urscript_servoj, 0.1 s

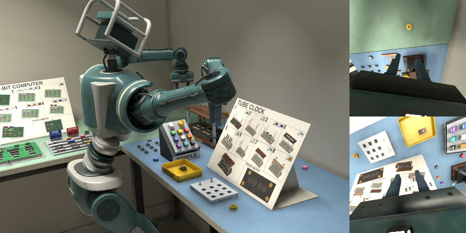R joints 131 63 -111 130 -67 90 70, 324 -236 1015, 0 1 -100, 11 99 1, 38. L joints 111 55 -108 90 102 -90 -77, 494 323 977, 0 1 -100, 94 -35 -1, 38. Torso joints 340. Base. Camera -531 -1579 1512, 44 85 -28, 88 -47 -5
servoj([2.2814, 1.1020, -1.9456, 2.2684, -1.1654, 1.5764, 1.2200]) # right
rq_move(166) # right
servoj([1.9442, 0.9514, -1.8803, 1.5710, 1.7790, -1.5790, -1.3463]) # left
rq_move(166) # left
set_torso([0.340])
set_base([0.000, 0.000, 0.0000])

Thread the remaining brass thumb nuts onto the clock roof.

servoj([2.3410, 1.3758, -1.9247, 2.3493, -1.1763, 1.7562, 0.7556]) # right
servoj([1.9520, 0.9642, -1.9105, 1.5326, 1.7822, -1.5676, -1.0879]) # left
set_base([0.000, 0.000, 0.0001])
